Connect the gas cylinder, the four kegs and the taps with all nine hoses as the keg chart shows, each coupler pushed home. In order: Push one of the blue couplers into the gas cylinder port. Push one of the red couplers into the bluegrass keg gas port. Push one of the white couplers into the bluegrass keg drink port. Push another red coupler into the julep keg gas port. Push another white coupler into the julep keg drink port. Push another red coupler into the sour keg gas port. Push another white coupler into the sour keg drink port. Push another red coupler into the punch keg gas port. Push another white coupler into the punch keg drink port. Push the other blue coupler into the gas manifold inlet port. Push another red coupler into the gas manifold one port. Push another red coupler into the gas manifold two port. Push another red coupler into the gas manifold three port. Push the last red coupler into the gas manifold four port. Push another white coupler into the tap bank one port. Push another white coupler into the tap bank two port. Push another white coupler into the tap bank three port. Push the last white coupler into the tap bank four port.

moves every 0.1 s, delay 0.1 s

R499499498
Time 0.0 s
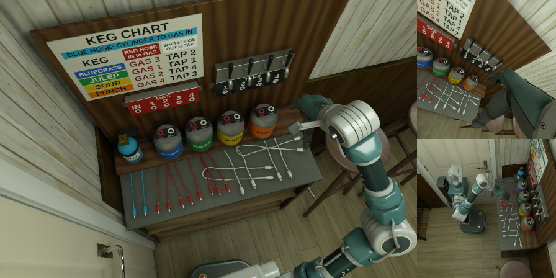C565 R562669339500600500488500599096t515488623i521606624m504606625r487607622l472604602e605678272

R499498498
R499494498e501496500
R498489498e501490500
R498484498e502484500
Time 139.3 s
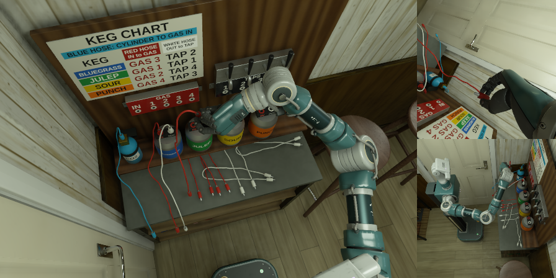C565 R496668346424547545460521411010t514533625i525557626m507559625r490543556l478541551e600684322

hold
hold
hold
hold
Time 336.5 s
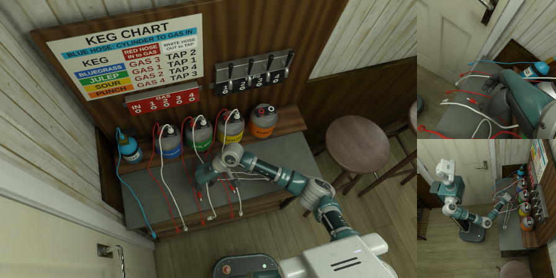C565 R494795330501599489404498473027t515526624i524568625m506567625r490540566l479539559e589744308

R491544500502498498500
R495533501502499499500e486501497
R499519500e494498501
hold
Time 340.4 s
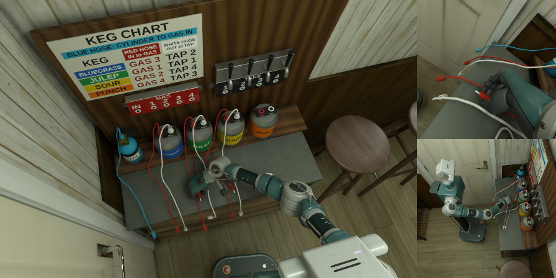C565 R490821330503599489404499471012t515534624i524561625m507561625r490540565l479539559e574743306

Rt503529488i498486495m499487495
Rr500500497
Rr500500497l501501498
Ri497486495l501501498
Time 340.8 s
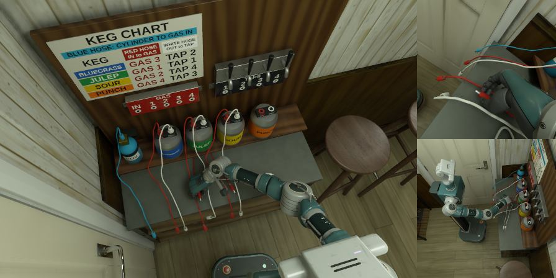C565 R490821330503599489404500471010t515536624i524561625m507560624r490540562l479539556e574743306

Rr500500497l501501498
Rr500500497l500500498
hold
Rr500501498l500500498
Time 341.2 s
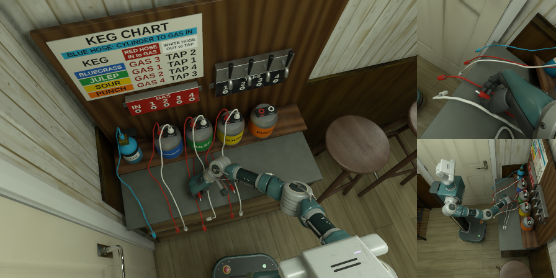C565 R490821330503599489404500471010t515536624i523561625m506560624r491540558l479540553e574743306

hold
hold
Rr499501499l500501499
hold
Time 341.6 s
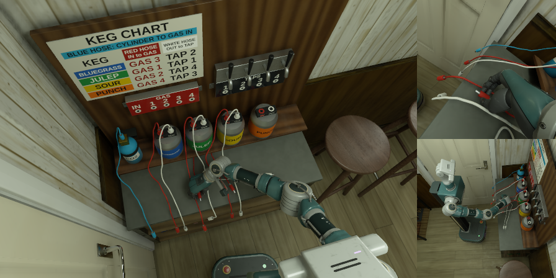C565 R490821330503599489404500471010t515536624i523561625m506560624r490541557l479541552e574743306

R503495499
R503484499r500501499l500501499
R502470499501498501500
R501462500503496502500
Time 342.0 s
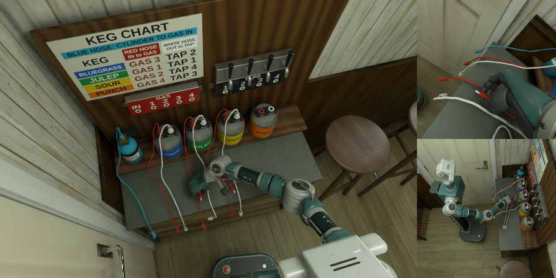C565 R491815330503599489405500470010t515536624i523561625m506560625r490542556l478542551e578741308

R502459502505494503500
R502460503506492505500
R503466501508490508500
R504473499510489511500
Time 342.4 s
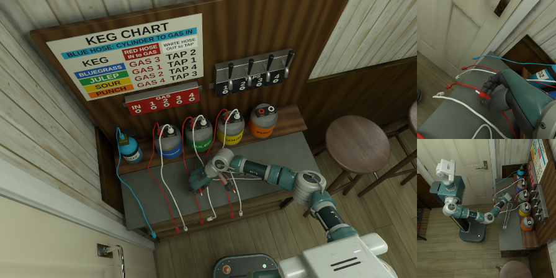C565 R491799332497600498409496460010t515536624i523561625m506560625r490542556l478542551e587736314

R505478498511489512500
R505482497511490513500
R504485496511490513500
R503486497511490514500
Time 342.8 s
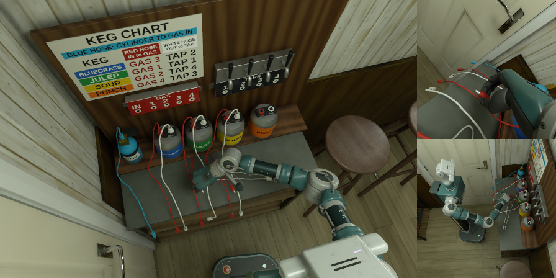C565 R493790332476596514419488443010t515536624i523561625m506560625r490542556l478542551e597737314

R503486497510490514500
R504488496510490513500
R504489497511490513500
R503490497511490514500
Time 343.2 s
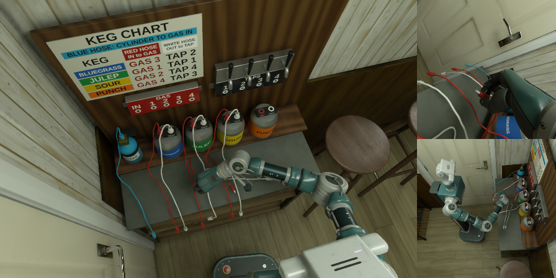C565 R494785331456586523431483430010t515535624i523561625m506560625r490542556l478542551e604740311

R503490496511491514500
R503490496511491514500
R503488497511490514500
R503486498511490514500
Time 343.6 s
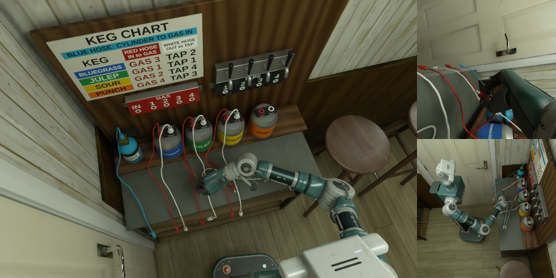C565 R494780330436571528444483419010t515536624i523561625m506560625r490542556l478542551e610744306

R504481499511491513500
R504475499512491513500
R504468500512492512500
R504464501511493510500
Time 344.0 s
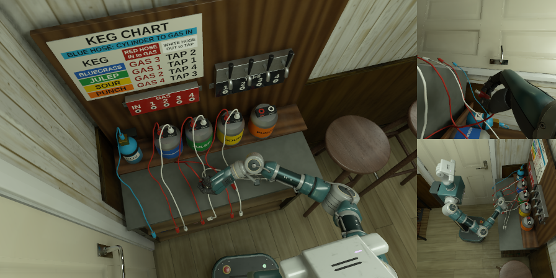C565 R496770330423556530456487411010t515536624i523561625m506560625r490542556l478542551e614746304

R504461503510494507500
R503460503509495506500
R503459503507497504500
R504459503506498503500
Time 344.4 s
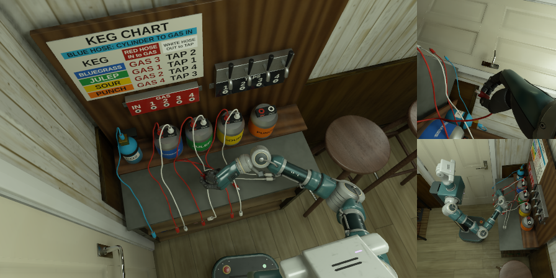C565 R497753332416545531463496407010t515536624i523561625m506560625r490542556l478542551e617741307

R503459503506499502500
R503460503505499501500
R503459504505500500500
R503459504504500500500
